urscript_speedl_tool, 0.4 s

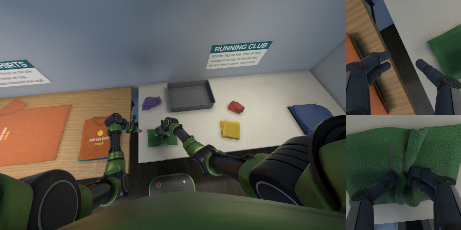R -75 996 360, 3 100 0, 100 -3 9, 20, tips 0 -18 143, 12 18 145, -12 19 145. L -278 899 391, -4 93 37, 90 20 -39, 46, tips 0 32 146, 12 -31 147, -12 -31 147. Base. Camera 1815, 0 87 48, 100 0 0

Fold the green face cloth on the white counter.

speedl(in_tool([0.000, 0.000, 0.000, 0.00, 0.00, 0.00]), a=5) # right
rq_move(158) # right
set_thumb([0.000, -0.020, 0.001]) # right
set_index([0.000, 0.015, 0.002]) # right
set_middle([0.000, 0.018, 0.001]) # right
speedl(in_tool([0.000, 0.000, 0.000, 0.00, 0.00, 0.00]), a=5) # left
rq_move(163) # left
set_thumb([0.000, 0.000, 0.000]) # left
set_index([0.000, 0.000, 0.000]) # left
set_middle([0.000, 0.000, 0.000]) # left
set_base([0.000, 0.000, 0.000])
